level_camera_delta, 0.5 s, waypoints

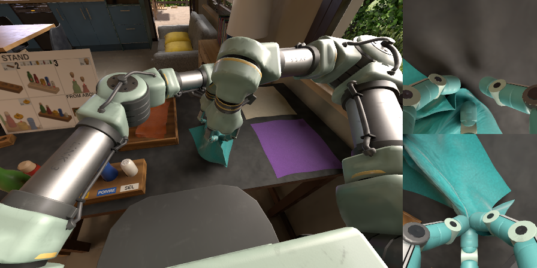R 50 343 294, -5 98 20, 11 21 -97, 1, tips 0 -9 145, 10 2 145, -6 3 144. L 31 453 499, -8 97 23, -10 -23 97, 24, tips 0 20 146, 18 -10 147, -17 -11 147. Base. Head -10 48. Camera 471, 0 75 66, 100 0 0

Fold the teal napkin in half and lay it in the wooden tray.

R501519496500500500499t500508495i486496493m509496495 L500480501500500499505t500500501i500499500m494501502 B500499500 E500500
